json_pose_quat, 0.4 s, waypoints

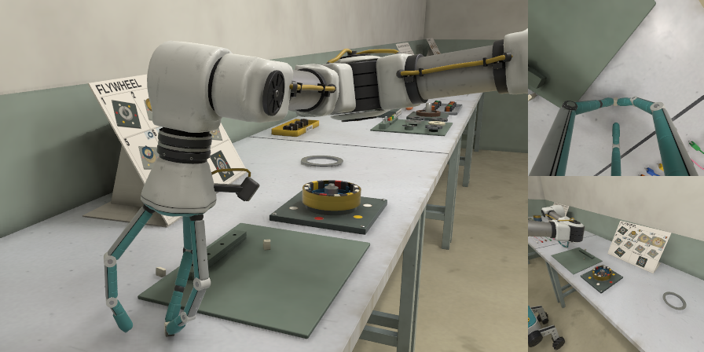R 556 109 15, 10 9 -99, -19 98 7, 32, tips 0 -12 200, 8 4 200, -40 24 199. Base. Camera 207 598 356, 39 -88 -26, -91 -41 0
{"arm": {"position": [0.556, 0.109, 0.015], "rotation": [0.056, -0.095, 0.993, 0.039], "gripper": 0.032, "thumb": [0.000, -0.012, 0.200], "index": [0.008, 0.004, 0.200], "middle": [-0.040, 0.024, 0.199]}, "base": [0.000, 0.000, 0.000]}

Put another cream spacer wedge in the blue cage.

{"arm": {"position": [0.555, 0.107, 0.050], "gripper": 0.031, "index": [0.007, 0.003, 0.199]}}
